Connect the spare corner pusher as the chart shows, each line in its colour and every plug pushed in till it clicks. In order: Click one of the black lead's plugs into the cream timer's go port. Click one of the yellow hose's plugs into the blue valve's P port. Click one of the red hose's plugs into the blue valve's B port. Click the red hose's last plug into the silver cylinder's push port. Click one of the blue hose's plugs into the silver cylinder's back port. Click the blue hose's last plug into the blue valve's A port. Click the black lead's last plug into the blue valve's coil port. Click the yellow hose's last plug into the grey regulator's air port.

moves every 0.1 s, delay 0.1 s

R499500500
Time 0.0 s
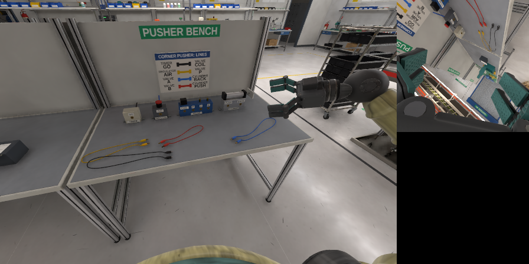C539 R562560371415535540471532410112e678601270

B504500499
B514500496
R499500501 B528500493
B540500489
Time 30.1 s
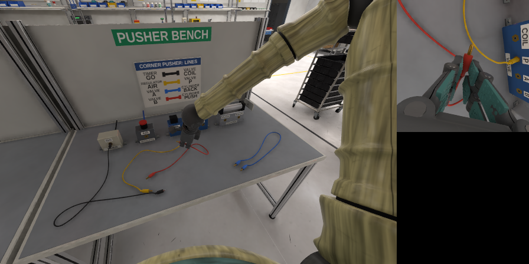C539 R488626387483592536531470590012e584493341

R538504544497533509500
R535507542493532507500
R531510539486530504500e512522512
R527512536480527500500e508530519
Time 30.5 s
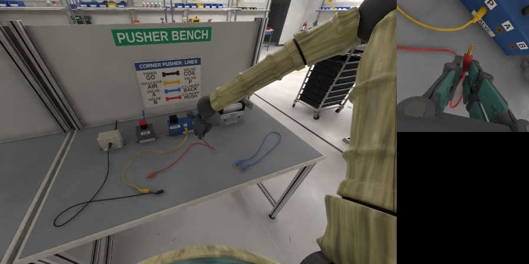C539 R504628406489593536574484565012e595500343

R523514533477523498500e501534524
R516515530480517498500
R509516528485511498500
R504514523492506498500
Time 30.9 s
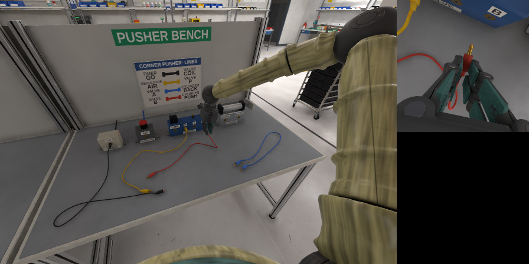C539 R515634421498600507593499537012e596514352

R500510518
R498505510
R498502504
R499500500500500500500
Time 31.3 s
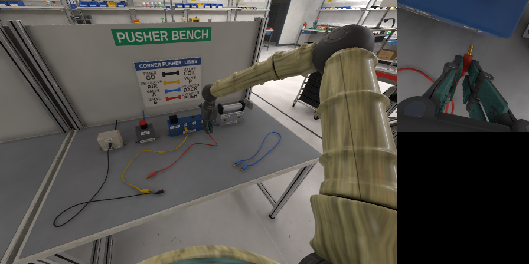C539 R516639429500600500595500532012e591520358

hold
hold
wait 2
R495499502
R491499504
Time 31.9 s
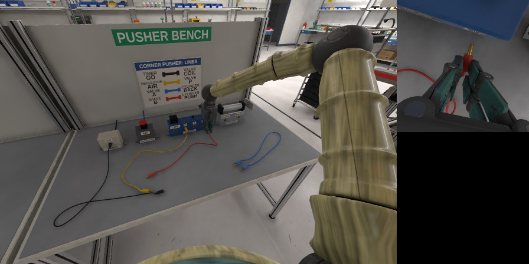C539 R516639429500600500595500532012e591520358

R492499506e495505504
R496499506
R499499505
R498499505
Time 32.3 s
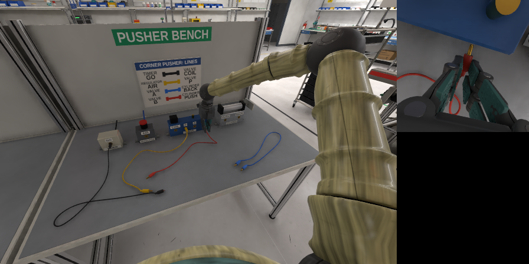C539 R513638432500600500595500532012e589521359

R497500506
R497500506
hold
hold
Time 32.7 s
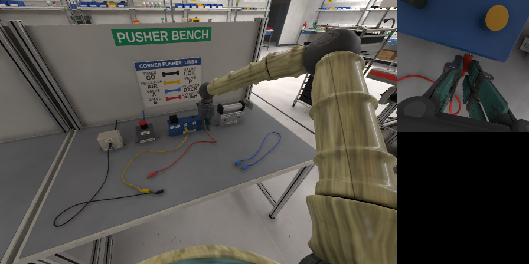C539 R512638434500600500595500532012e587522361

R499501502
hold
R499501502501500500500
R498501504
R497500507
R496500509501500501500
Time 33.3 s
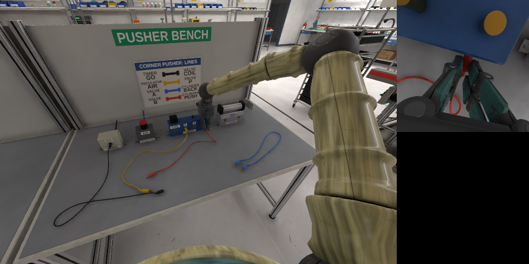C539 R512638435500600500595500532012e586522361

R496500509
R496500511503499501500
R495500513
R496500511
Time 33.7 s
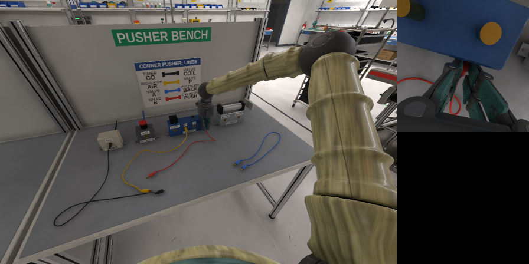C539 R511638437500600500595500533012e585523362

hold
hold
R498500505501500500500
R499500501500500500500
R500500499
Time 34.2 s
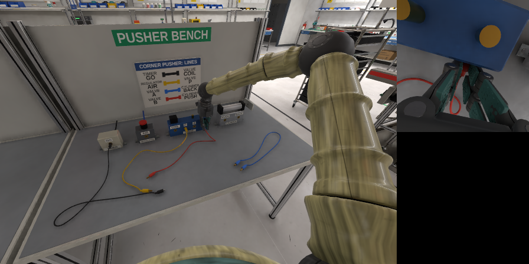C539 R511638437500600500595500532012e585523362

R500500498
hold
hold
R500499499500500500500
hold
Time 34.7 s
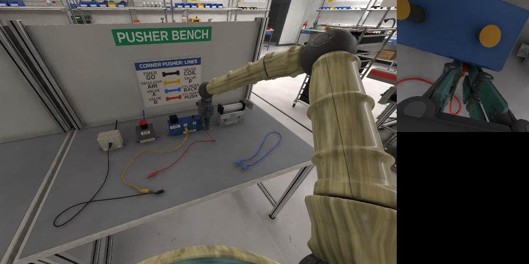C539 R511638436500600500595500532012e585522361

R500499499
hold
R500499499500500500519
hold
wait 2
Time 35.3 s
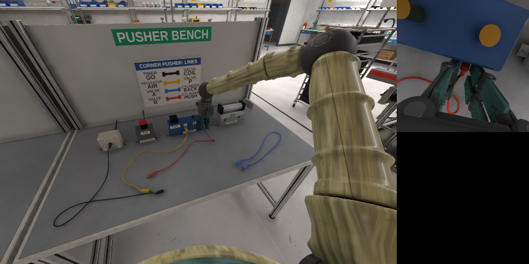C539 R511638436500600500595500532029e586522361

hold
R499500500
hold
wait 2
R497487489
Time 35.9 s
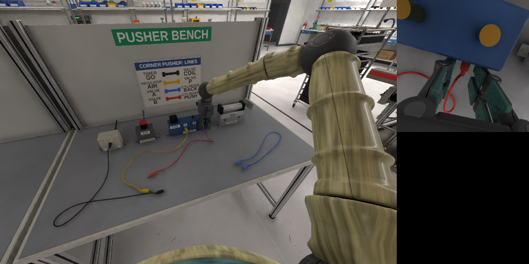C539 R511638436500600500595500532032e585522361

R493476479502497500500
R485473471511490502500e511470480
R476478467520482503500e511465475
R473484468523476502500e503463475
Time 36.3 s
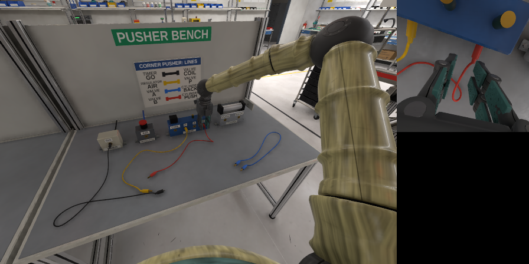C539 R508631429498600508592499539032e588514355

R472489469523473501500e493465477
R470492466518470498500e488472483
R468494462512468494500e485480489
R465495461507467491500e482486495
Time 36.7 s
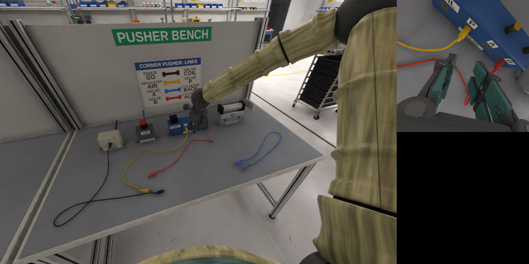C539 R496625414488592536570482569032e586499346

R464498460505466489500e480490498
R463499460504465489500e477492499
R463501459504465489500e476493499
R463502459505466489500e473494500
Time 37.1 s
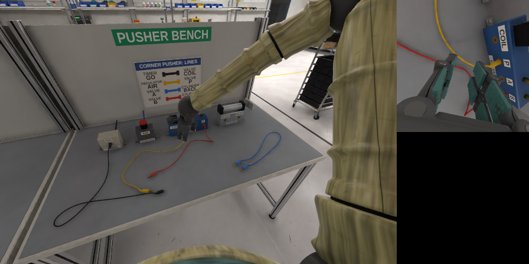C539 R480624397482591537522467592031e577493344

R464504460504466490500
R467505463499468489500
R471506466493471487500e478510512
R474508469489474485500e483524522
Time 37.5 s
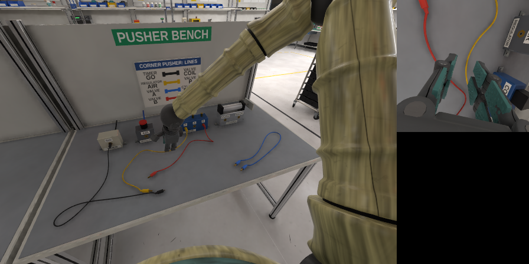C539 R464625380480593531469464588031e564491344

R476510472485476484500e481532527
R477512473485480486500e476532525
R478514475488486489500e473527520
R485515482492492494500e477519513
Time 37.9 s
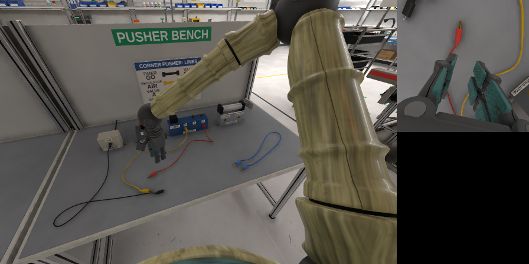C539 R453629366494600507433491574032e554502354

R492515490496497498500e485511507
R497509496499499500500e493506503
R499503499e498503501
hold
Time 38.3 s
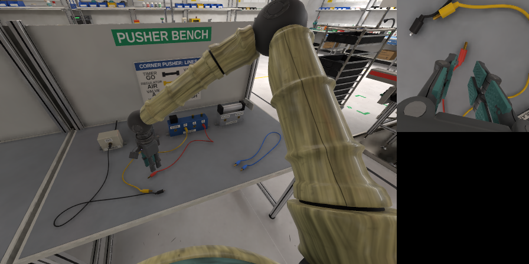C539 R449635361500600500427500569032e547508358

hold
R500500500
hold
R501500500
R501500501
hold
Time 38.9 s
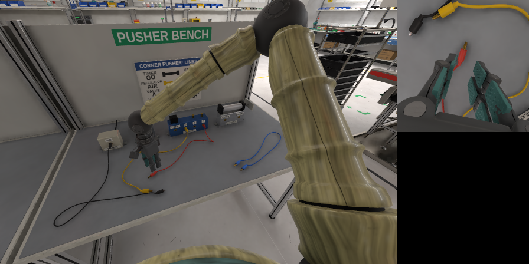C539 R449635361500600500427500569031e547508358

hold
R502509498500505500500
R505517497500508500500
R505521497500507500500e493505503
